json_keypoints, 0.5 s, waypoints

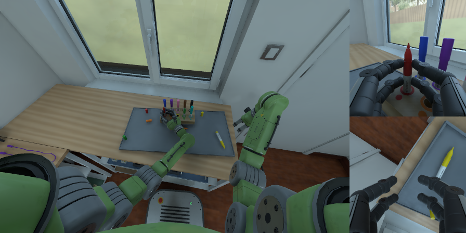R 517 -359 143, 21 0 -98, -49 86 -11, 35, tips 18 -25 147, 18 25 147, -18 26 147, -18 -26 147. L 619 109 100, 79 62 0, 62 -79 2, 10, tips 18 13 146, 18 -13 146, -18 -13 146, -18 12 146. Base. Camera 107 4 737, 60 4 -80, 7 -100 0
{"right": {"points": [491.9, -359.3, 260.6, 530.5, -383.1, 146.2, 503.6, -335.7, 140.3], "thumb": [18.2, -25.5, 146.7], "index": [18.4, 25.4, 146.8], "middle": [-18.4, 25.5, 146.5], "ring": [-18.4, -25.7, 146.6]}, "left": {"points": [525.1, 35.2, 99.3, 628.5, 97.8, 100.1, 610.2, 121.1, 99.6], "thumb": [18.1, 12.5, 146.1], "index": [18.4, -13.1, 145.9], "middle": [-18.4, -13.4, 146.0], "ring": [-18.4, 12.3, 146.3]}, "base": [0.0, 0.0, 0.000]}

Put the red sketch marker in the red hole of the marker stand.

{"right": {"points": [492.0, -359.2, 260.6, 530.7, -383.3, 146.2, 503.5, -335.4, 140.3], "thumb": [18.1, -25.4, 147.0], "index": [18.4, 25.9, 146.9], "middle": [-18.4, 26.0, 145.8], "ring": [-18.4, -25.5, 146.5]}, "left": {"points": [517.4, 28.4, 100.6, 622.3, 89.2, 101.4, 601.1, 116.0, 100.8], "thumb": [18.1, 15.7, 146.2], "index": [18.4, -16.1, 146.2], "middle": [-18.4, -15.6, 146.4], "ring": [-18.4, 15.1, 146.8]}, "base": [-0.1, 0.0, 0.000]}
